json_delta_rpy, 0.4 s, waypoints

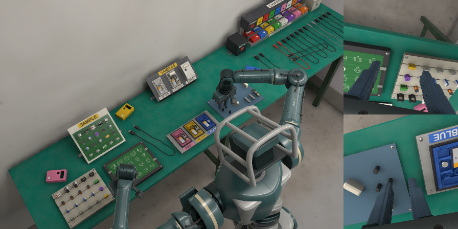R 437 -257 88, 0 1 -100, 3 100 1, 23. L 344 392 133, 22 13 -97, -1 99 14, 60. Base. Camera -282 543 1474, 49 -33 -81, -60 -80 -3

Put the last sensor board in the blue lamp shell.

{"right": {"position": {"x": -2.7, "y": -164.6, "z": -8.6}, "rotation": {"roll": -0.1, "pitch": 0.0, "yaw": -1.6}, "grip": 0.22}, "left": {"position": {"x": -0.1, "y": 0.1, "z": 0.0}}, "base": {"forward": 0.1, "left": -0.2, "turn_left": 0.0}}
